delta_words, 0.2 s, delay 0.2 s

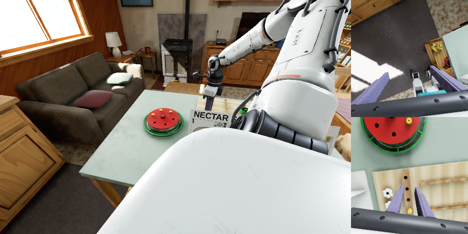R 170 434 552, -1 100 1, 46 0 89, 32. L -431 117 -56, 0 100 0, 47 0 88, 128. Base. Head -62 40. Camera 526, 0 64 77, 100 0 0

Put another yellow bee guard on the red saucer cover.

R right 91 down 2 near 31 tipright 1 L right 0 tipaway 0 B500500500 E500500
